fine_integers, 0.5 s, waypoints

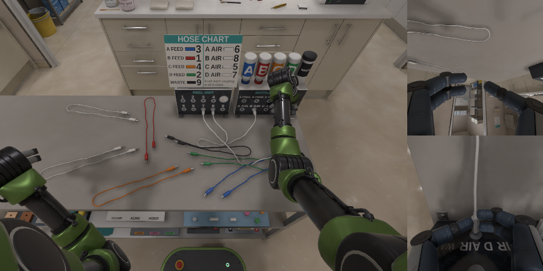R 707 -349 882, 8 0 -100, -9 100 0, 5, tips 0 -11 126, 12 11 129, -12 12 130. L 411 583 1010, 62 32 -72, -41 91 5, 27, tips 0 22 129, 12 -21 131, -12 -21 131. Base. Head 0 54. Camera 105 1 1566, 58 0 -81, 0 -100 0
70669,-34930,88195,-1363,30563,-5,488,0,-1089,12630,1152,1055,12947,-1151,1162,12964,41108,58261,100953,-4723,23412,2631,2662,0,2249,12927,1151,-2128,13078,-1151,-2119,13066,0,0,0,-17,9504

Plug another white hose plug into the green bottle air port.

72729,-34930,88309,-1370,30524,-15,0,0,449,11561,1151,-268,12156,-1151,-327,12087,41142,58263,100934,-4720,23419,2639,2714,0,2275,12971,1152,-2190,13028,-1151,-2186,13021,-15,0,-4,12,9503
